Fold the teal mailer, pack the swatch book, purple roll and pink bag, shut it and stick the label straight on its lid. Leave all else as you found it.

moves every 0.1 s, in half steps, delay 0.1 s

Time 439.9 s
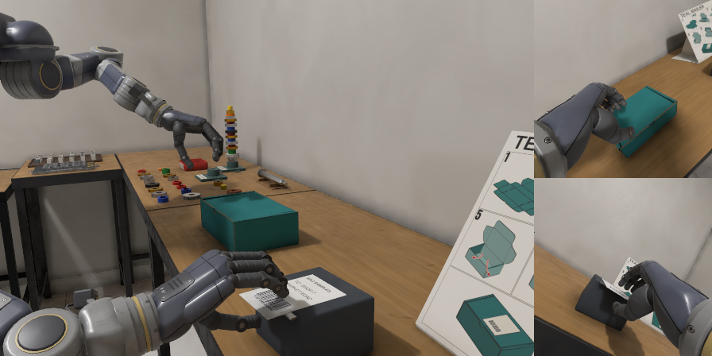C511 R495560375574553541546415526033t515523624i521571625m504571625r487571622l473574609e376544369 L461535504529590467404527488045t515483625i521423625m504423626r487423622l472421610e383476584

Rt500511501i501494501m499494501
Rt501511500i500494500m500493500
Ri500494500m500492499
Ri499494500m501492499
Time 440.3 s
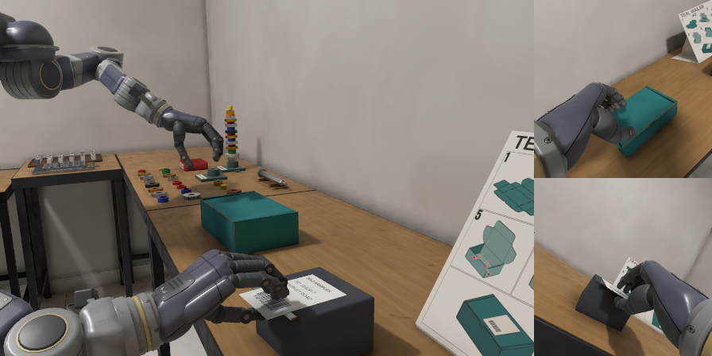C511 R495560375574553541546415526013t516535625i522563626m503563626r487571622l473574609e376544369 L461535504529590467404527488045t515483625i521423625m504423626r487423622l472421610e383476584

Ri499494499m501492498
Ri499492498
Rm500491496
Rt499502499i500492498m500490495
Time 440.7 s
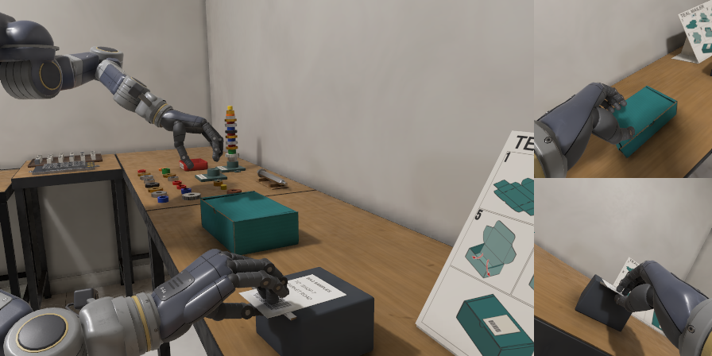C511 R495560375574553541546415526003t516538625i521557625m504556625r487571622l473574609e376544369 L461535504529590467404527488045t515483625i521423625m504423626r487423622l472421610e383476584

Rt499504498m500489494
Rt499508497i500492498m501489494
Rt500511496i499492497m501489494
Rt500513495i499492496
